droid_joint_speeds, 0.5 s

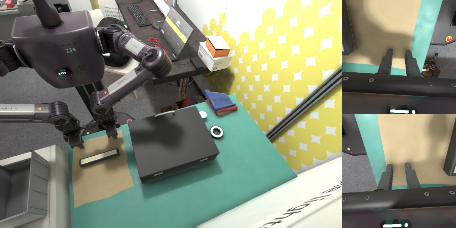R joints 98 23 -120 119 -66 -6 94, 340 -86 15, 0 -5 -100, 100 -1 0, 23. L joints 101 24 -123 121 -60 -5 92, 343 85 18, 0 -1 -100, -100 0 0, 23. Torso joints 679. Base. Camera 846 170 848, -52 25 -82, 37 93 6

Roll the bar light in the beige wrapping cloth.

[-0.01, 0.00, 0.00, -0.02, 0.01, 0.00, -0.02, 0.83, -0.01, 0.00, -0.01, -0.02, 0.01, 0.00, -0.02, 0.83, 0.000, 0.000, 0.000, 0.000]
